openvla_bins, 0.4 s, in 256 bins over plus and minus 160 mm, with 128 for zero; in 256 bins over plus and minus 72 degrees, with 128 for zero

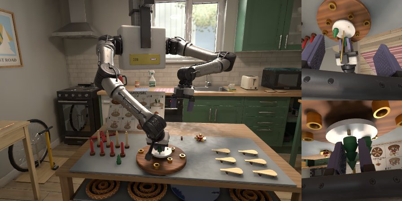R 44 217 829, 16 67 73, -97 -4 25, 24. L 159 36 906, -14 99 6, 73 15 -66, 90. Base. Camera 1360, -1 -97 -23

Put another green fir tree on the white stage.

128 134 129 128 128 128 42 128 128 128 128 128 128 244 128 128 128
